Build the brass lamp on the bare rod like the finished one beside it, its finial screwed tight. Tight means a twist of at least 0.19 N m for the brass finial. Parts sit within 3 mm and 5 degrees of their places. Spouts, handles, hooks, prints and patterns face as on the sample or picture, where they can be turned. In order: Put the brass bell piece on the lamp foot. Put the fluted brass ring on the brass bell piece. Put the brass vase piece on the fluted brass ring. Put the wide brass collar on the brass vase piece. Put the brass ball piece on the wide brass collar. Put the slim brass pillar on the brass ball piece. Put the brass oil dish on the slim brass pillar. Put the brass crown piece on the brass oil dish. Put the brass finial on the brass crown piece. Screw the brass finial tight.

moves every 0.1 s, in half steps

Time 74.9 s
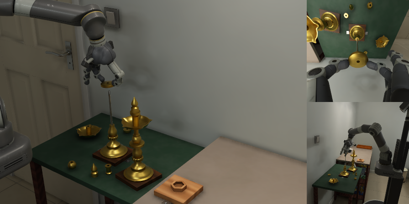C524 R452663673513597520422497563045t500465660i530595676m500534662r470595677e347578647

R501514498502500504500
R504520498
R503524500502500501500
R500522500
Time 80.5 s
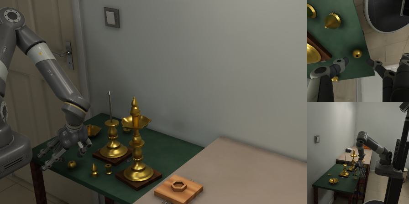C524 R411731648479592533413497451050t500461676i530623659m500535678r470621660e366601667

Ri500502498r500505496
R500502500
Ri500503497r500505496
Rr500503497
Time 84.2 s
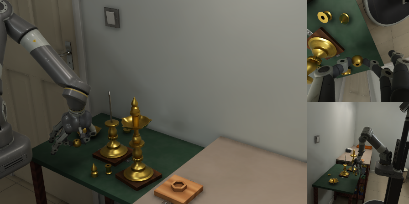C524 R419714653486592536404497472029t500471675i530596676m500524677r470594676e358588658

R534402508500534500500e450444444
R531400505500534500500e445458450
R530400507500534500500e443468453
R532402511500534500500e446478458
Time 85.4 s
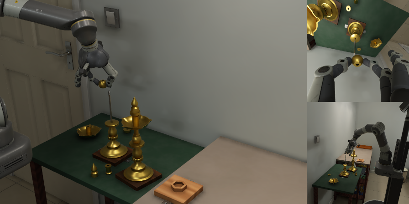C524 R447660669513592536409496542029t500471675i530595677m500524677r470594676e342576643

R524496522
R512500511501504498500
R505500504
R502500501
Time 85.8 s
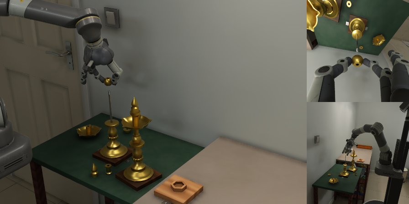C524 R451659672515592536411497546029t500471675i530595677m500524677r470594676e344577645

hold
hold
hold
R500510500
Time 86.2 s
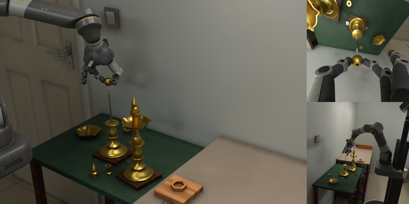C524 R451660672515592536411497545029t500471675i530595677m500524677r470594676e344577645

R500520500498500499500
R500526500
R500526500
R500524497499500502500
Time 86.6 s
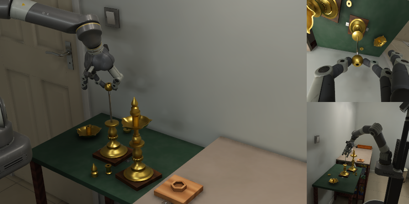C524 R451666672515592535411497545029t500471675i530595677m500524677r470594676e344579647

R500524497
R500540500501500498500
R500560500504500498500e508520523
R498576499505500496500
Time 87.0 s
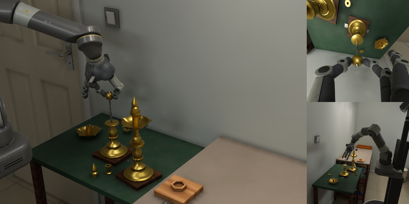C524 R451677672516592536411497545029t500471675i530595677m500524677r470594676e346581650

R501586498505500496500
R500586500504500498500
R500580500e525528530
R498564499501500498500e520528527
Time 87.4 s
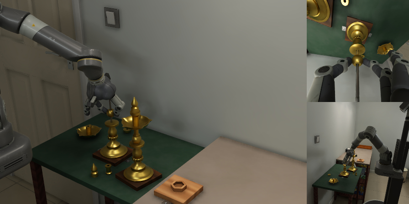C524 R451696672517591538411497545029t500471675i530595677m500523677r470594676e352587657

R498544499e514520518
R500524497e510512510
R501512498
R500504500
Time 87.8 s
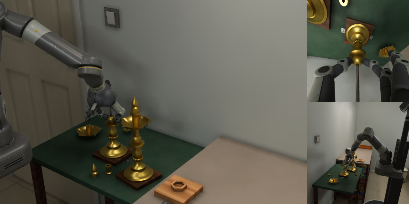C524 R451701672517591539411498545028t500471675i530595677m500523677r470594676e354590660

hold
hold
Rt500513497m500480494
Rt500493505i500499500m500501503r500499501
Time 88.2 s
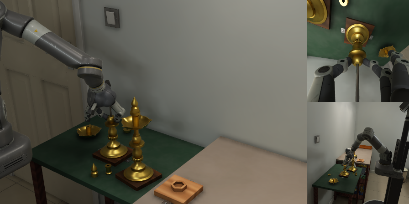C524 R451701672517591539411498545029t500471676i530595677m500523678r470594676e354590660

Rt500466508i500497501m500528508r500498502
Rt500448503i500496501m500549505r500497502
Rt500446496m500551500
Rt500462493r500498501
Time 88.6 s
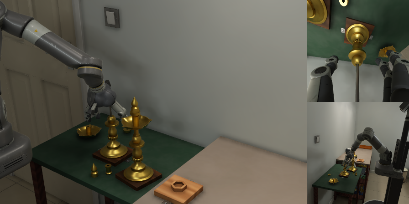C524 R451701672517591539411498545128t500421680i530590678m500572684r470592678e354590660

R500500500t500480494m500524493
Rm500515495
Rt500496498
R496498495t500506499i500491500m500494499r500491500
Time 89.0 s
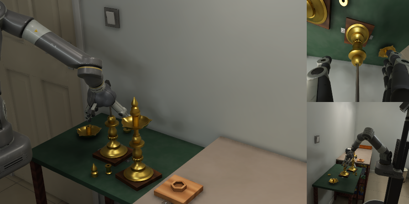C524 R451701672517591539411498545152t500409676i530590678m500589678r470590678e354590660

R491492489500502500500t500511500i500488500m500488500r500488500
R480482480502506501500t500512500i500488500m500489500r500490500
R464474471500510503500t500509499i500489499m500490499r500490499
R454466461500518503500t500507500i500489500m500489500r500490500e438478467
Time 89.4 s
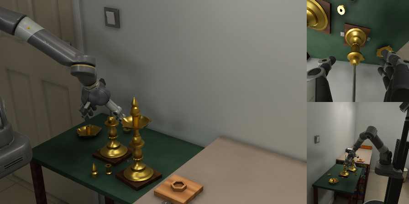C524 R445696667518591538414496550128t500422676i530573678m500573678r470575679e349586656

R452460457499526504500t500506500i500488500m500489500r500490500e425482463
R463466456499532504500t500506500i500488500m500488500r500489500
R482476457501534506500t500507500i500488500m500489500r500489500
R498488462500534507500t500508500i500488500m500489500r500489500
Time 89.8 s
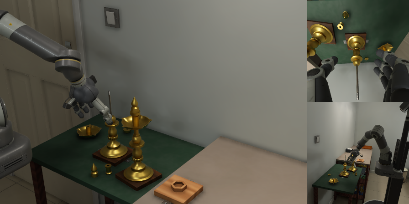C524 R439690657524591534429493570107t500429677i530559678m500559678r470562678e335583649

R509498464500534507500t500509499i500488500m500488500r500489500
R513510465499534504500t500509499i500488500m500488500r500489500
R519520467499536504500t500510500i500488500m500488500r500489500
R520530470500536507500t500510500i500488500m500488500r500488500
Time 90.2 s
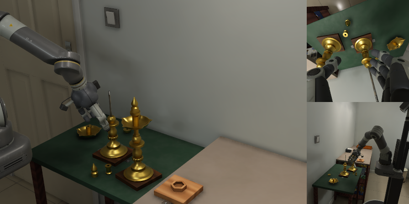C524 R442693649528592526451490586082t500439676i530544678m500545678r470548678e336585650

R520540473501534506500t500511500i500488500m500488500r500488500e529520528
R519548474499534504500t500511500i500488500m500488500r500488500
R516556475499534504500t500511500i500495500m500495500r500488500
R512564477501534506500t500512500i500495500m500494500r500494500
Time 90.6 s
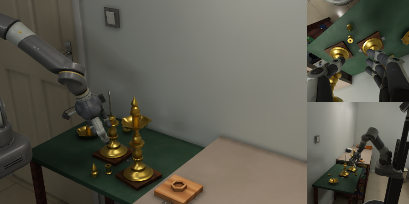C524 R446704644530593519476488596059t500452676i530533678m500534678r470534679e343589657

R509572477501534506500t500512500r500495500e540536537
R504578481499532504500t500512500e538544540
R499580484499530504500t500503499i500498499m500498499r500497499e536544536
R497572488500524503500t500512497i500493498m500493498r500492498e530540530
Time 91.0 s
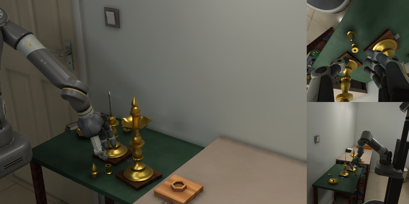C524 R447722639530595511500488599044t500462676i530530678m500530678r470530678e352598665

R497556490500518503500t500502500i500499500m500499500r500499500e524534522
R496538495500510503500t500511498i500496499m500496499r500496499
R498522499500504500500t500501501i500504501m500504501r500503501
R500510500500502500500t500500501
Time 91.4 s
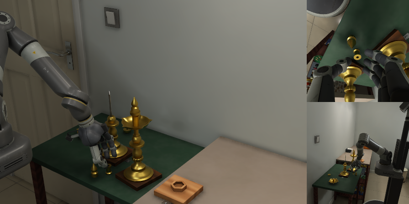C524 R446730638530595509507488599036t500469675i530528677m500528678r470528678e356604669

R500504500
hold
Rr500501500
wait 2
R502506501
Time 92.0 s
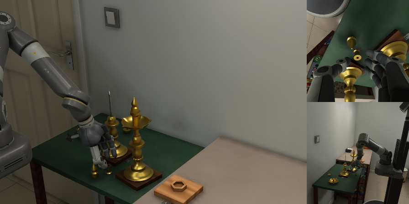C524 R446730638530595509507488599040t500467676i530530678m500531678r470530678e357604669

R503514502
R506526502
R507532500
R506528502e509530514
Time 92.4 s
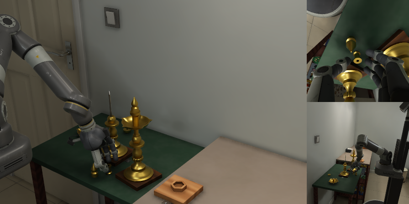C524 R448735639530595509507488599040t500467676i530531678m500531678r470530678e360608671

R503520502t500504500i500496500m500496500r500495500e505524511
R500514500t500505500m500495500
R501508498t500505500i500496500m500495500r500495500
Rt500505500i500496500m500495500r500495500
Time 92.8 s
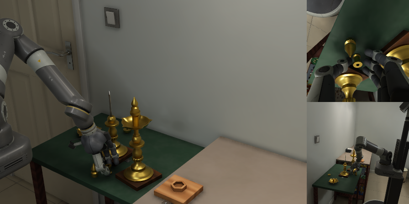C524 R448738639530595509507488599032t500471676i530527678m500526678r470526678e361612673

Rt500505500i500496500m500495500r500495500
Rt500505500i500496500m500495500r500495500
Rt500505500i500496500m500495500r500495500
Rt500505500i500496500m500495500r500495500
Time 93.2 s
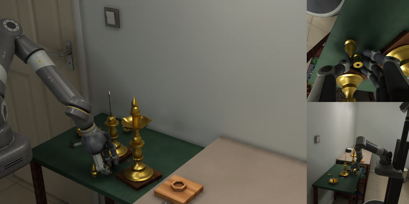C524 R448738639530595509507488599021t500477676i530522678m500521678r470520678e361612673

Rt500505500i500496500m500495500r500495500
Rt500505500i500496500m500495500r500494500
Rt500500501i500496500m500499500r500494500
Rt500499500i500496501r500494500
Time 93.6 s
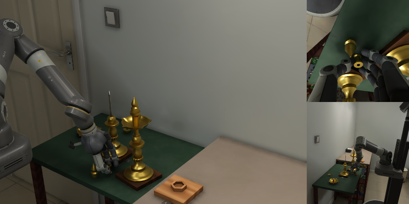C524 R448738639530595509507488599014t500480676i530518678m500518679r470514678e361612673

Ri500496500m500500499r500494499
Ri500495500r500495500
Ri500494500r500496500
Ri500495500
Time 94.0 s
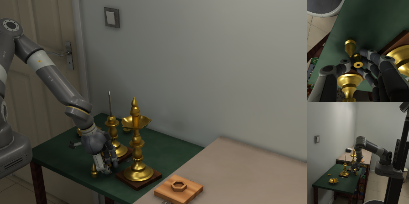C524 R448738639530595509507488599016t500479676i530512678m500518678r470508678e361612673

R500498500i500495500
R500494500t500503499i500499499m500499500r500499499
R499486502t500508498i500498499m500496499r500497499
R499476502i500499499
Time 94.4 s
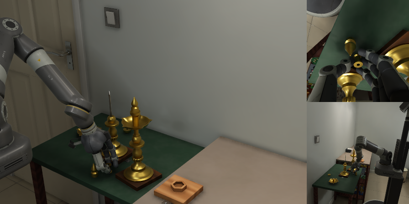C524 R448737639530595509507488599015t500480676i530509678m500519678r470506678e360610672

R499456504500498500500t500504498i500500499
R499436509500494500500t500504498i500499499m500494498r500498499e470450473
R498418513500492500500t500505498i500499500m500493498e459442465
R497406515500488500500t500506498i500498500r500498499e456436455
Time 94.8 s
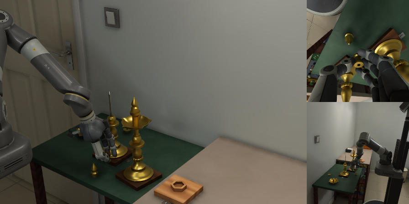C524 R448723641530595511504488599013t500482675i530508677m500519678r470503677e354600666

R499400514500486500500t500507497m500492497r500498499e455438453
R501400513500484500500t500508497i500498499r500498499e457446454
R501400513500482500500t500509497i500498499m500491497r500498499e459454455
R502400511500480500500e462462457
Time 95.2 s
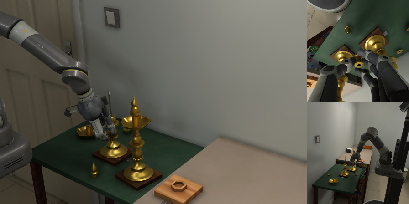C524 R447701644528595515491487599012t500483675i530506676m500519678r470501676e345587655

R502400514500478500500
R505400521498476499500i500499500m500490497r500499500
R506404526498474499500
R507406535500474500500i500499500m500489496r500499500
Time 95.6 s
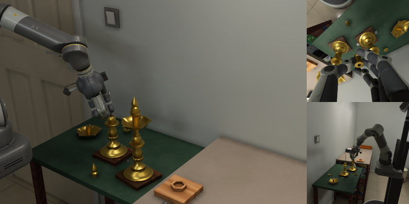C524 R448679648526595519473488596012t500484675i530505676m500519679r470500676e338580647

R510412547500474500500
R512420558500474500500
R509434569500474500500
R510452571500476500500
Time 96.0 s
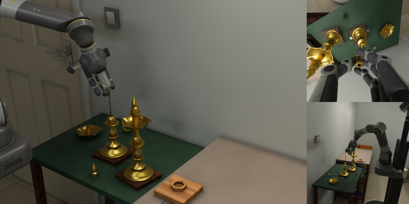C524 R450662661521595523455488589012t500484675i530504676m500519678r470500675e338576642

R510472561502482501500
R506486549502488501500
R503494530
R501498516500498500500
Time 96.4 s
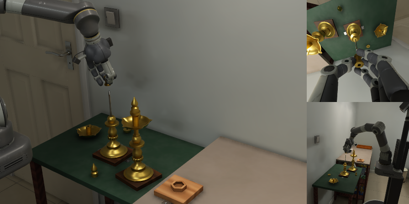C524 R451658671519595525447488584012t500484675i530504676m500519678r470500675e342575642

R500502507
hold
R500500500
hold
hold
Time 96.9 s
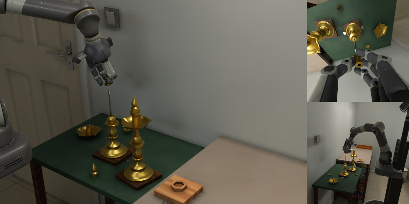C524 R451658672518595525446488584012t500484675i530504676m500519678r470500675e342575642

R504508498503500500500
R505518496
R505524496503500500500
R502526497
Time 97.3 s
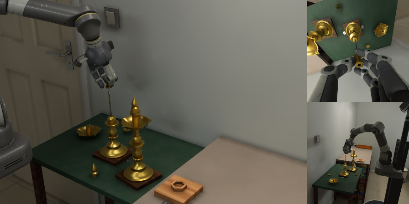C524 R452662672518595527446487583012t500484675i530504676m500519678r470500675e343575643

R501522498501500498500m500488496
R501520498
R498530499
R499544502501500498500
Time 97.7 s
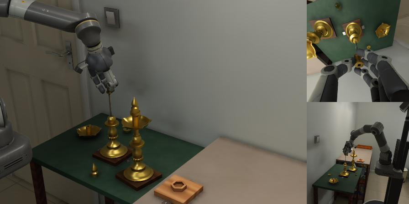C524 R452667672519594527446487583012t500484675i530504676m500519678r470500675e344577644

R499562502505500494500
R498574499508502489500
R498576499508502486500
R498570499508502486500e495520521
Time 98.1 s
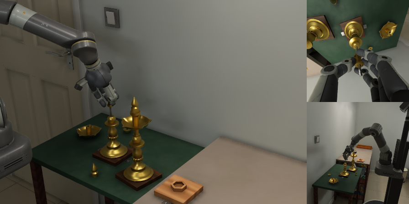C524 R452683672526591531446487583012t500484675i530504676m500519678r470500675e344580648

R498552499
R500536500
R500520500
R500510500
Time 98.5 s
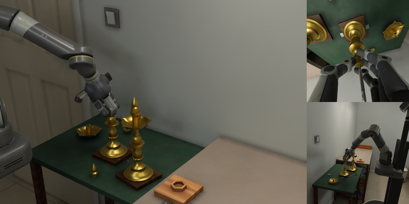C524 R452692672529590533446487583012t500484675i530504676m500519678r470500675e345582651

hold
hold
hold
R500500500t500506498
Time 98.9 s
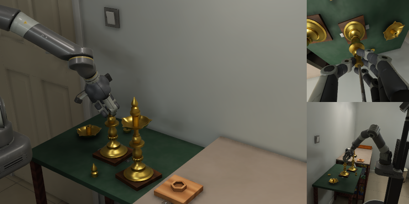C524 R452692672529590533446487583012t500484675i530504676m500519678r470500675e345583652

Rt500495503i500517506m500499500r500517507
Rt500470509i500556510m500526506r500556511
Rt500442506i500597494m500546505r500597497
Rt500434499i500595479m500557501r500594483
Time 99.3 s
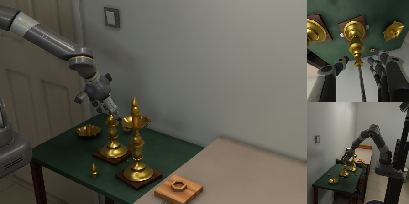C524 R452692672529590533446487583080t500448684i530576683m500551685r470571685e345583652

Rt500451494i500561477m500546495r500572470
Rt500473493i500526485m500530493
Rt500486495i500512490r500517487
Rt500491497m500507498
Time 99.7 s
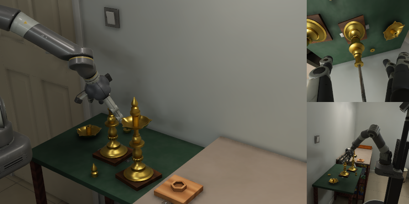C524 R452692672529590533446487583152t500410677i530618663m500589678r470623658e345583652

R498498499t500500498i500507494m500497499
R492494494t500511499i500507494m500488500r500501499
R480492490t500511499
R459492485501494498500t500509499m500489500
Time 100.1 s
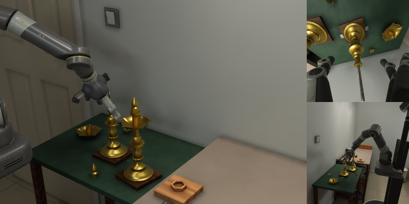C524 R448691670529590534445487583136t500419677i530624658m500578678r470624657e343581650

R437496484500488497500t500507499m500489500
R419504503501482496500t500507500m500489500e432496468
R408512527501476496500t500507500m500489500
R410520548499472494500t500507500m500489500
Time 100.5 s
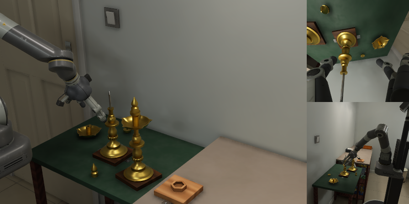C524 R430693673527589538433489573115t500427677i530624658m500564678r470624657e329580642

R421526561500468493500t500507500m500489500
R435532572500466493500t500508500m500489500e468522504
R448538578500464493500t500508499m500489500e484530523
R464546583500462493500t500509500m500488500e503536540
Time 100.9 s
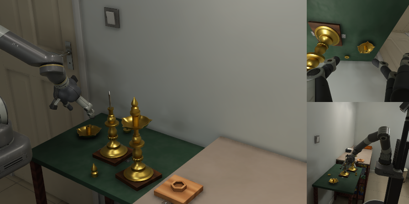C524 R416700689521587544415494553093t500435676i530624658m500551678r470624657e321584642

R480554585502464494500t500509500m500488500e517546555
R496560584502464494500t500510500m500488500e528556567
R506566581502466494500t500510500m500488500e537562571
R514568572501470496500t500509500m500489500e542566568
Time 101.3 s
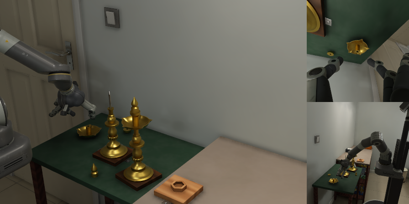C524 R415714708513586549404498529068t500446676i530624658m500537678r470624657e325596656

R520566561501474496500t500510500m500494500e541566559
R520554544502482497500t500511500m500496500e534552545
R514540528503490500500t500512500m500498500e526538532
R508526513t500512500e514522518
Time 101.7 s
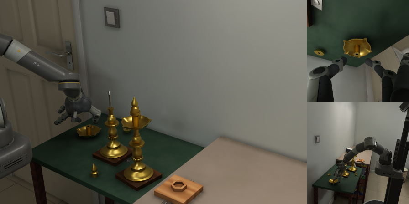C524 R418725716509586551401500517050t500458676i530624658m500531678r470624657e332608666

R504514505t500504500m500498500
R502506501501500498500t500507498i500499501m500487496r500497503
Rt500504500i500501499m500500499r500501500
Rt500508498i500499500m500493498r500499501
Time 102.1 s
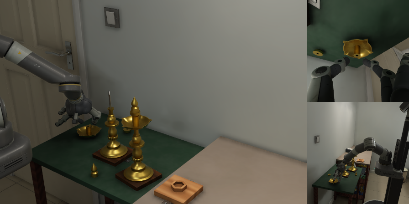C524 R418726717509586551401500517038t500464676i530624658m500526676r470624657e333610667

Rt500503500i500501499m500506502r500501499
Rt500502500i500503497
hold
hold
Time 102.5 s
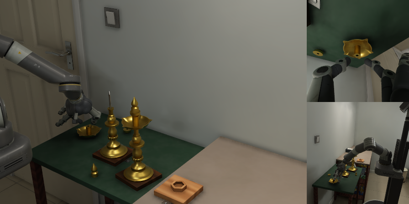C524 R418726717509586551401500517039t500467676i530622659m500530678r470624657e333610667

R502506501
R505516504499500502500m500501500
R505526506
R504532508
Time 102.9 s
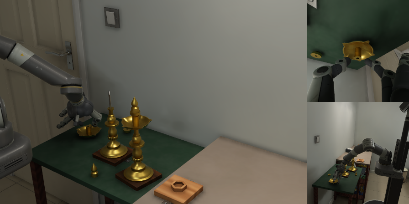C524 R419731718508586550401500517040t500467676i530622659m500530678r470624657e335612669

R501528506
R502520504t500504500i500502498m500496500
R500512503m500495500
R499508502t500504500m500495500
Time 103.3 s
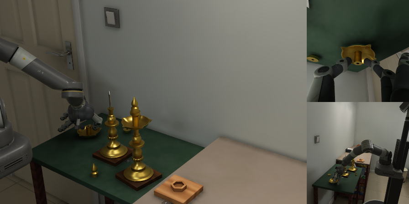C524 R419735719509586551401500517033t500470676i530621660m500527678r470624657e336616670

R498504499t500504500i500503497m500495500
Rt500504500m500495500
Rt500504500m500495500
Rt500504500m500495500
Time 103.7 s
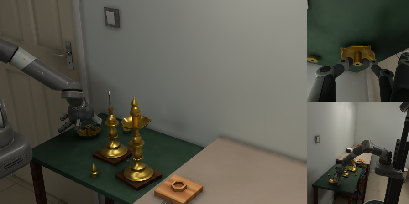C524 R419735719509586551401500517024t500474675i530621660m500521678r470624657e336616671

Rt500504500m500495500
Rt500504501m500499500
Rt500503499i500503497m500493497r500499501
Rt500511495i500500499m500480491r500494505
Rt500519491i500496503m500468484r500493506
R502498501t500521491i500494505m500467484r500492506
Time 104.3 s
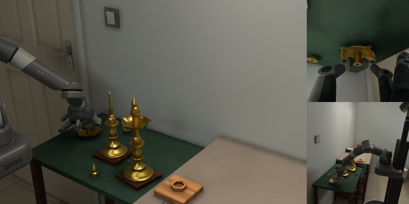C524 R419735719509586550401500517017t500478675i530617664m500518677r470620661e336616671

R500492500i500495504m500467484r500492506
R501484498i500496503r500492506
R504472495500502500500i500496502r500492505e493486492
R507454488i500497502r500492505e491472486
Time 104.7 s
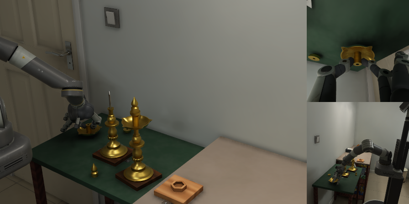C524 R420732718509586550402500518016t500478675i530610669m500518677r470611668e335614670

R509434481500504500500i500498501r500492505e492454477
R514416473500506500500i500495503r500492505e494440468
R518408469500508500500i500496503r500492505e493436463
R519404467500510500500i500496503r500493504e492436457
